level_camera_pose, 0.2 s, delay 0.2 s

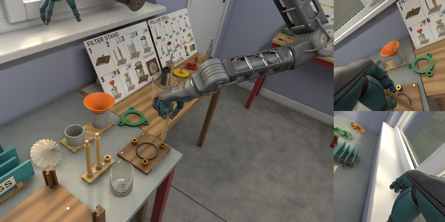R -344 353 915, 0 100 0, -81 0 -58, 96, tips 15 -12 123, 21 106 124, 4 106 125, -13 107 122. L 80 525 634, -2 100 -1, 98 2 -19, 8, tips 15 -35 124, 24 -58 125, 6 -57 126, -10 -43 57. Base. Camera 1489, 9 62 78, 99 -14 0
R414588479500600500419500442096t500500500i500500500m500500500r500500500 L520631408498600499598502481008t500500500i500500500m500500500r500500500 B500500500

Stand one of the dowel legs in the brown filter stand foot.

L520633407498600499598502481000t500493498i499506498m500503499
